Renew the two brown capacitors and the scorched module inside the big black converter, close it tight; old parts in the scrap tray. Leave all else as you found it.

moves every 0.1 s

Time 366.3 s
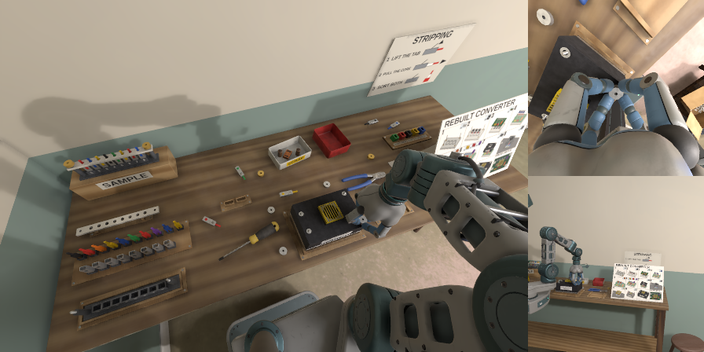C558 R574647305500600501513501401018t500482655i518500655m500518655r482500655e558545245 E570558

R500501500499515500500
R500501500500503500500
hold
hold
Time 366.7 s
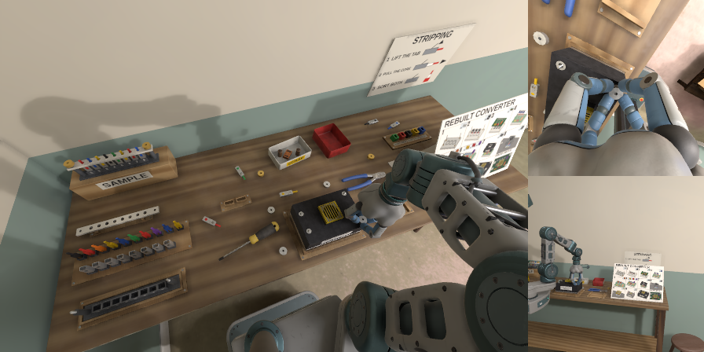C558 R574647305500600500499500400018t500482655i518500655m500518655r482500655e557545245 E570558

R500499500499502500500t500510496i482500491m500484492r516500492
R500498500500499500500t500501500i499500500m500501500r499500500
R500498500500478500500t500498500i502500500m500502500r498500500
R500499500500453500500t500496500i504500500m500503500r497500500
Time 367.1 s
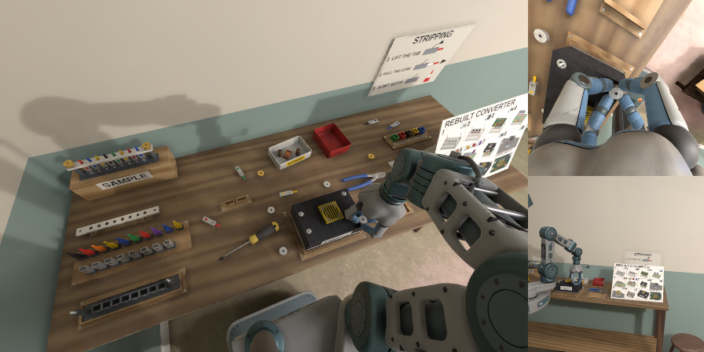C558 R574647304500600500502500400021t500481656i520500656m500520656r480500656e557545245 E570558

R500499500500440500500t500497499
R500500500500438500500
R500500499500438500500t500499500m500501500r499500500
R500500499500438500500t500497501i503500501m500503501r497500501
